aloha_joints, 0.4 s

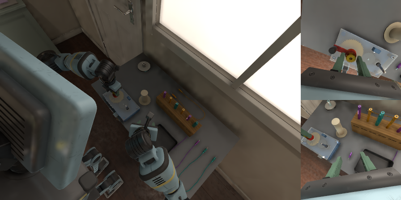R joints 91 36 -46 134 -121 99 41, 474 -112 932, 49 33 -81, 57 -82 1, 56. L joints 114 39 -77 108 -94 99 73, 496 173 866, 0 0 -100, 11 -99 0, 36. Torso joints 326. Base. Camera 345 -248 1574, 33 29 -90, 69 -73 2
[1.996, 0.688, -1.347, 1.878, -1.634, 1.732, 1.280, 0.33, 1.585, 0.634, -0.795, 2.334, -2.117, 1.734, 0.716, 0.51, 0.326, 0.000, 0.000, 0.000]

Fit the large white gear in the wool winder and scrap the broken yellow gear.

[2.005, 0.687, -1.361, 1.873, -1.626, 1.726, 0.437, 0.33, 1.584, 0.634, -0.796, 2.334, -2.118, 1.733, 0.716, 0.51, 0.327, 0.000, 0.000, 0.000]
